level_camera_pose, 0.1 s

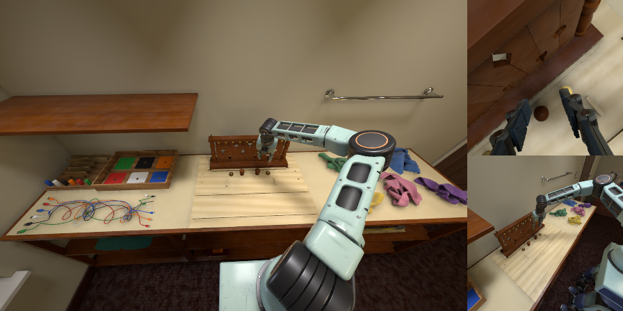R 186 660 648, 11 95 30, 92 1 -40, 46. Base. Camera 814, 0 70 71, 100 0 0
R547665412511595530592501460046 B500500500

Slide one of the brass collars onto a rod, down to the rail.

R552675411504594533599501487046
